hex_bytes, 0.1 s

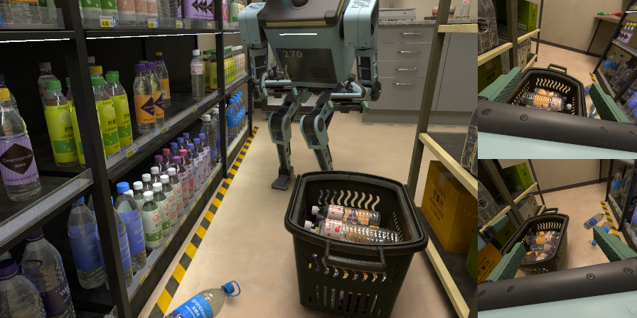R 167 252 1376, 2 23 -97, -100 0 -2, 110. L 392 269 1201, -14 11 -98, -99 0 14, 110. Base. Camera 843, -1 35 94, 100 2 0

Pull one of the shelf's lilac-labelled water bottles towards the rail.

800800800800800800000800800800800800800000817868730
